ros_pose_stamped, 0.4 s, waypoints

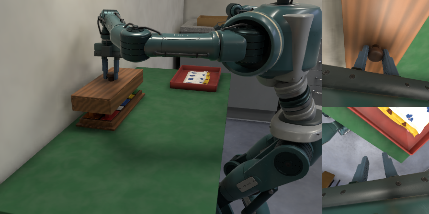R 328 -324 139, 0 1 -100, 93 -36 0, 31. L 542 279 145, -5 12 -99, -93 -37 0, 31. Base. Camera -250 1059 490, 54 -75 -40, -81 -58 0
right_pose: {position: {x: 0.3281, y: -0.3242, z: 0.1395}, orientation: {x: -0.823, y: -0.568, z: -0.002, w: 0.002}}
right_gripper: {position: 0.0312}
left_pose: {position: {x: 0.5423, y: 0.2795, z: 0.1452}, orientation: {x: -0.824, y: 0.562, z: 0.057, w: 0.036}}
left_gripper: {position: 0.0309}
base: {forward: 0.0000, left: 0.0000, turn_left: 0.000}

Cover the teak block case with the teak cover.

right_pose: {position: {x: 0.3279, y: -0.3245, z: 0.1395}, orientation: {x: -0.823, y: -0.568, z: -0.002, w: 0.002}}
left_pose: {position: {x: 0.5480, y: 0.2653, z: 0.1199}, orientation: {x: -0.824, y: 0.563, z: 0.056, w: 0.037}}
left_gripper: {position: 0.0000}
base: {forward: 0.0000, left: -0.0001, turn_left: 0.000}
